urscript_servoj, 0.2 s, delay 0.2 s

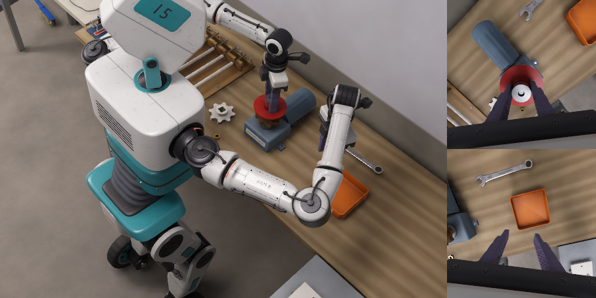R joints 103 76 -81 107 -80 110 -126, 388 -400 193, 0 0 -100, -35 -94 0, 61. L joints 110 -12 -96 66 112 -89 46, 423 -127 169, 0 0 -100, -50 -87 0, 43. Torso joints 358. Base. Camera -497 -899 1495, 41 44 -80, 75 -66 2
servoj([1.8058, 1.3246, -1.4204, 1.8664, -1.3970, 1.9135, -2.2029]) # right
rq_move(134) # right
servoj([1.9244, -0.2014, -1.6766, 1.1482, 1.9566, -1.5583, 0.8073]) # left
rq_move(169) # left
set_torso([0.358])
set_base([0.000, 0.000, 0.0000])

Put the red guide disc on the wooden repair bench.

servoj([1.8004, 1.2634, -1.4075, 1.8947, -1.3738, 1.9077, -2.1823]) # right
servoj([1.9938, -0.1439, -1.6359, 1.1080, 1.9995, -1.6483, 0.7344]) # left
rq_move(189) # left
set_base([0.000, 0.000, -0.0003])
